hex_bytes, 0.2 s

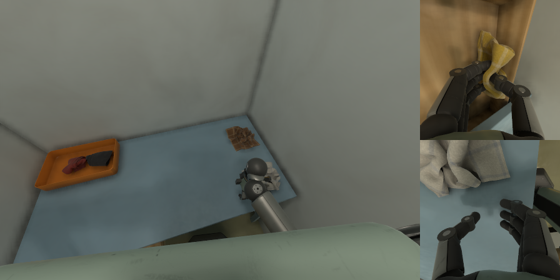R 166 742 264, -3 100 3, 15 3 -99, 36, tips 0 -28 145, 23 26 146, 0 26 146, -23 26 146. L -567 820 -173, -56 82 -16, -79 -58 -21, 0, tips 0 6 143, 23 -4 145, 0 -12 147, -23 -4 145. Base. Head -6 53. Camera 1589, 0 80 61, 100 0 0

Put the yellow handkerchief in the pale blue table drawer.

800800800800800800B578008008008008008008008008008008008007FD74181A7B7804802FFF800800800800800800800800800800800800800800800800800
